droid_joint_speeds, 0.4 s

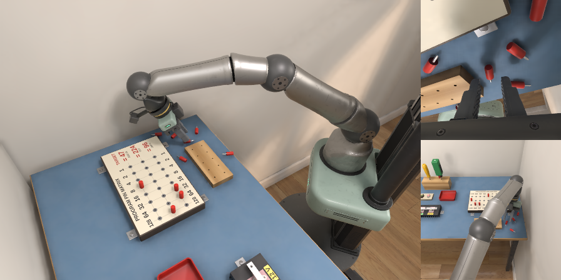R joints -25 52 -2 50 -2 108 -8, 571 217 858, -43 -25 -87, 51 -86 0, 26. Torso joints 331. Base. Camera 299 847 1499, 20 -69 -70, -95 -31 3

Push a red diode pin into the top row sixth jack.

[-0.01, 0.01, 0.01, 0.10, -0.01, -0.11, -0.01, 0.76, 0.000, 0.000, 0.000, 0.000]
